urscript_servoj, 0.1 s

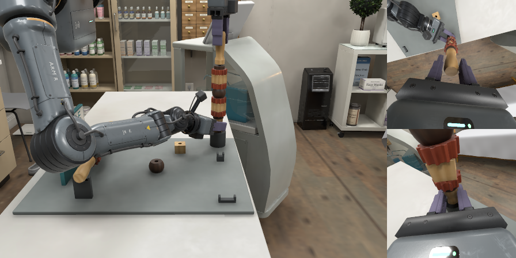R joints 17 32 -63 105 7 -18 -149, 476 34 80, 67 67 -31, 71 -71 0, 29. L joints 126 11 -113 95 -72 34 147, 476 34 349, 0 1 -100, 42 91 1, 39. Torso joints 479. Camera 384 -1022 476, 1 93 -36, 100 -1 0
servoj([0.2883, 0.5623, -1.0992, 1.8292, 0.1287, -0.3106, -2.5959]) # right
rq_move(176) # right
servoj([2.2005, 0.1910, -1.9755, 1.6577, -1.2521, 0.5869, 2.5682]) # left
rq_move(149) # left
set_torso([0.479])

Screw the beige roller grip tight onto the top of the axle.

servoj([0.2886, 0.5636, -1.0986, 1.8339, 0.1280, -0.3144, -2.5951]) # right
rq_move(255) # right
servoj([2.1924, 0.2018, -1.9591, 1.6614, -1.2631, 0.5764, 2.7403]) # left
rq_move(198) # left
set_torso([0.477])
